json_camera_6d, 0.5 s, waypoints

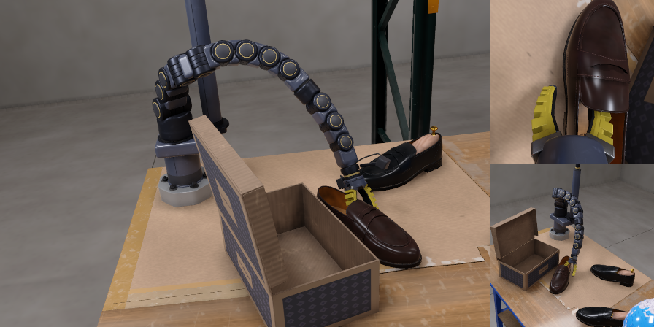R 288 117 1239, 31 95 -5, -75 21 -62, 46. Camera 741, -11 -89 -45
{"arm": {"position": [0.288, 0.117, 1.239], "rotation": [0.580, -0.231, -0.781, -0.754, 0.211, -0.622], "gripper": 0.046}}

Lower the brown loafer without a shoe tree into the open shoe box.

{"arm": {"position": [0.288, 0.117, 1.239], "rotation": [0.580, -0.231, -0.781, -0.754, 0.211, -0.622], "gripper": 0.000}}
